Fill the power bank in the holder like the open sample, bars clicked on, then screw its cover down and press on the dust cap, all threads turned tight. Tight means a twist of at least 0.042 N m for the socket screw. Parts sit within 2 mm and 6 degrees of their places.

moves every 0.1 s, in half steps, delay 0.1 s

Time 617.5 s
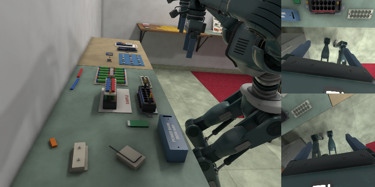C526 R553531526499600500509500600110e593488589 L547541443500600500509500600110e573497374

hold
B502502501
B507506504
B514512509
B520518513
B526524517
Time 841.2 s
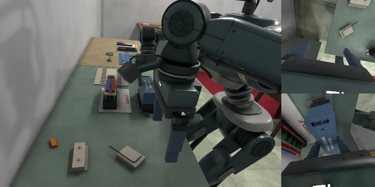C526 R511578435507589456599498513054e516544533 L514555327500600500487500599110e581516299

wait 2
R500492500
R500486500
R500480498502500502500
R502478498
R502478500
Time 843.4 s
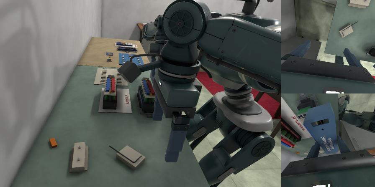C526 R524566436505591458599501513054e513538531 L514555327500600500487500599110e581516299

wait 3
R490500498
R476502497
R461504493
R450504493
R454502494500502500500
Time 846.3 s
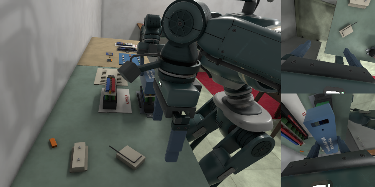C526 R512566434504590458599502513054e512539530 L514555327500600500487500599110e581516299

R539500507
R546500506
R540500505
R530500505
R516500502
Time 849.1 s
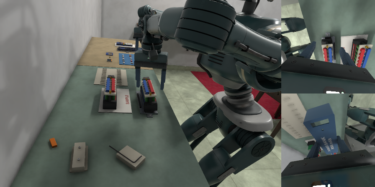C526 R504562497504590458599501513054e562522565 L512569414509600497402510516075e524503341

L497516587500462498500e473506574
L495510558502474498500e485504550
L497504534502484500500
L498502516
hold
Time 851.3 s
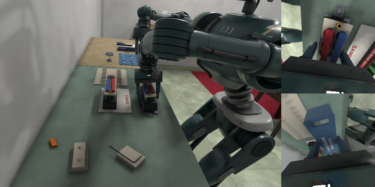C526 R504562498504591458599501513054e562522565 L513591432512599501401512490069e515514362

hold
hold
hold
hold
hold
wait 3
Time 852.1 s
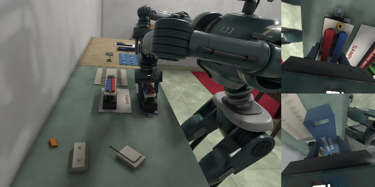C526 R504562498504591458599501513054e563522565 L513591432512599501401512490054e515514362

L498500500500500500492
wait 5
L496500499
L494498499500498500500
L492498498
L492498498500496500500
L492498498
L494498499
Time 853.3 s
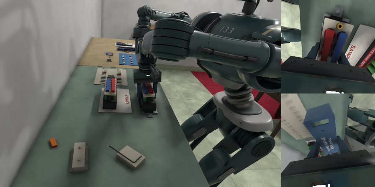C526 R504562498504591458599501513054e562522565 L512591432512599501401512488054e515514361

L496498499
L498498500500500502500
L498498500499500504500
L498500500499500506500
L498500500498500508500
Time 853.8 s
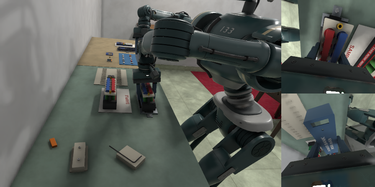C526 R504562498504591458599501513054e563522565 L511591432511599501401511487054e515514361

L500500500498500510500
L500500500498500510500
L500500500498500508500
L500502500499500506500
L500502500499500506500
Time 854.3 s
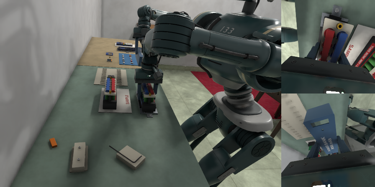C526 R504562498504591458599501513054e562522565 L511592432503600500401503487054e515512362

L500502500
L500502500
hold
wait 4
L500502500500500500514
hold
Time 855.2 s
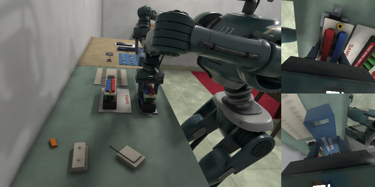C526 R504562498504591458599501513054e562522565 L511592432500600499401500487054e515511363

hold
hold
L502494500
L500482500
L500468500
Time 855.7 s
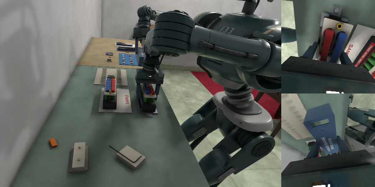C526 R504562498504591458599501513054e562522565 L511592432500600499401500487068e515511363

L500458500
L500452500
L500450500
L500450500
L500450500e509468498
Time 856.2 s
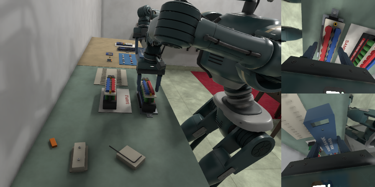C526 R504562498504591458599501513054e562522565 L511581432500600499401499487068e517505361

L499456494500504500500
L495462485500512500500
R502500492 L489472465500526500497
R505498479 L482480445500542500500
R514498456 L477484421498558500497
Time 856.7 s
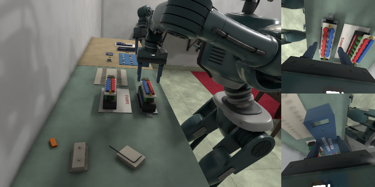C526 R504562498504591458599501512054e562522565 L510569428499600500400499498065e519500356

R522498427 L470484403498572498500
R530496402498500500500 L467482392500582498496
R534496385 L464482385500586500500
R538496377 L466482386500588500497e553512420
R540496374498502498500e386536440 L465480388500588500500e555508428
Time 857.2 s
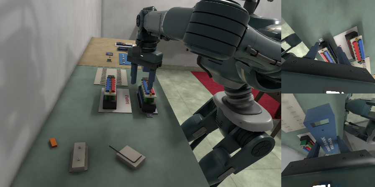C526 R511561477505590458599501513054e549528561 L502564402500600499420501560058e529504333

R540496376e384526425 L465480390500586502497
R538496377498500500500 L465480390498586502500
R532498392 L471484401498576500500
R527502414 L475486419498564500500
R519510443496502499500 L482490443500548500500
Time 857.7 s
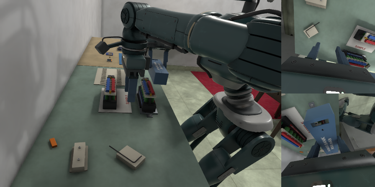C526 R521561444505590457599500513054e518536539 L494559373500600499486501599052e542507317

R508518471 L487492464500530500500
R504518491 L494496480498516500497
L497498493
R500502502
hold
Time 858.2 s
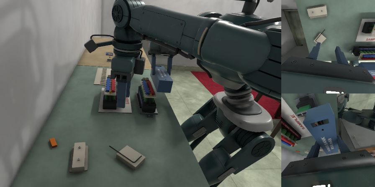C526 R524564436505589456599500512054e513539531 L491558363501600499512501599049e546509314

hold
hold
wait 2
R488500497
R474502496502500500500
R460504495
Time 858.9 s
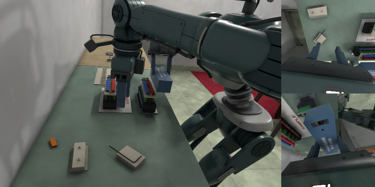C526 R523564436505589456599500512054e513539531 L491557363501600499512501599049e546509314

R452504493
R456504494
R470502495
R484502498
hold
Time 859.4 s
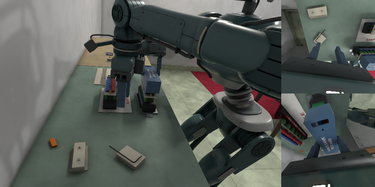C526 R513565434505590456599500512054e513539530 L491558363501600499512501599049e546509314

hold
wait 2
R500502500
R500506500
R500510500
R500510500
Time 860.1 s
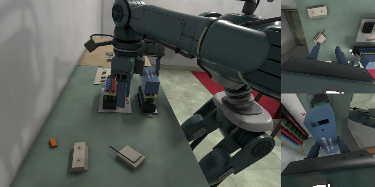C526 R512566434505590456599500512054e513540530 L491558363501600499512501599049e546509314

R500510500
R500510500
R500510500
R502510500
R502510500
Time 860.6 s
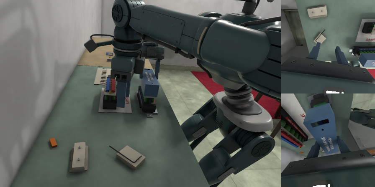C526 R512569434505590456599500512054e513541530 L491558363501600499512501599049e546509314

R500510500
R500514500
R500512498
R500510500
R500510500
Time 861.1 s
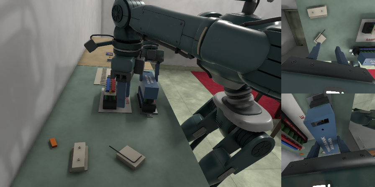C526 R512572434505590457599500512054e514543531 L491558363501600499512501599049e546509314

R500510500
R500510500
R500510500
R500510500500498498500
R498508502
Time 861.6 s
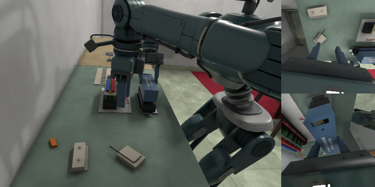C526 R512575434505590456599500512054e515544531 L491557363501600499512501599049e546509314

R498508502499500496500
R498508502
R498508502499500496500
R500508502
R500506500
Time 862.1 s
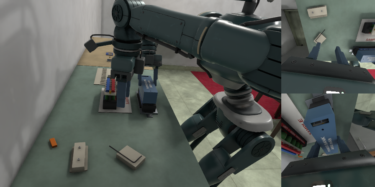C526 R511577434508589456599497512054e516545532 L491557363501600499512501599049e546509314

R502506498
hold
R503504497
R505504495500500502500
R505504497499500504500
